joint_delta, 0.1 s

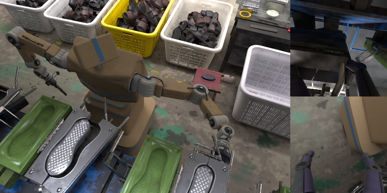R joints 18 113 -82 130 -10 1 25, 82 -436 362, -12 29 -95, 35 91 24, 126, tips 0 -74 146, 0 74 147. L joints 134 117 -104 79 -2 38 3, 429 735 758, 99 -1 15, 4 98 -19, 95, tips 0 4 145, 0 -107 125. Torso joints 56. Camera 816 571 1694, -56 -23 -80, -39 92 0

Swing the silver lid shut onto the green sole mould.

R500496500495500502499500 L429475568472530518372498t500509503i500512510 T501
